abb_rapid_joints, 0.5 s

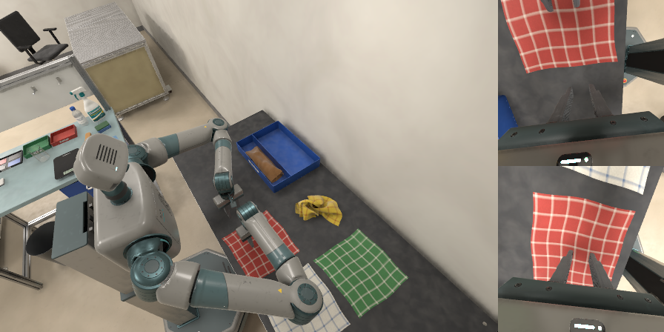R joints 70 33 -92 132 68 -92 0, 405 -109 54, 1 0 -100, -99 -17 -1, 40. L joints 69 26 -93 135 69 -95 29, 365 70 60, -1 0 -100, -98 -17 1, 40. Torso joints 751. Base. Camera 325 -584 1150, 16 62 -77, 91 -39 -13
T_ROB_R: MoveAbsJ [69.9,32.9,-92.0,132.5,68.2,-92.1,-0.4], vmax, fine, tool0;
T_ROB_R: g_MoveTo 40.2;
T_ROB_L: MoveAbsJ [69.3,26.1,-92.8,135.3,68.9,-94.7,28.8], vmax, fine, tool0;
T_ROB_L: g_MoveTo 40.0;
Set_torso [751.1];
Set_base [0.0,0.0,0.0];

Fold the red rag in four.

T_ROB_R: MoveAbsJ [70.0,32.3,-92.1,132.5,68.2,-92.5,0.2], vmax, fine, tool0;
T_ROB_L: MoveAbsJ [69.3,26.6,-92.8,135.9,68.7,-94.6,28.8], vmax, fine, tool0;
Set_base [31.9,-70.5,-2.9];
